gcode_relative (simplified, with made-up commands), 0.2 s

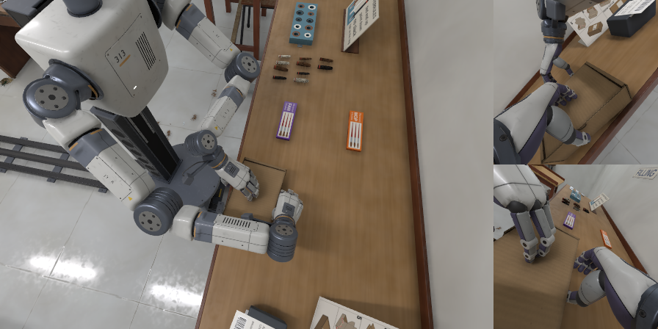R 620 -155 867, -13 14 -98, 4 99 14, 50, tips 16 14 125, 21 79 125, 4 79 125, -12 79 121, -28 81 109. L 478 -157 885, 9 -1 -100, -99 15 -9, 80, tips 15 -1 125, 22 -94 126, 4 -98 125, -13 -93 122, -28 -94 107. Base. Camera 629 -393 1676, -18 38 -90, 93 38 -3

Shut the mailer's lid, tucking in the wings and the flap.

T1 G91 G1 X0.0 Y0.0 Z0.0 A0.0 B0.0 C0.0 S49.1
T2 G91 G1 X0.0 Y0.0 Z0.0 A-0.1 B0.5 C0.5 S77.9
T2 M100 (index) -1.1 0.9 -0.1
T2 M100 (middle) 0.7 2.1 0.6
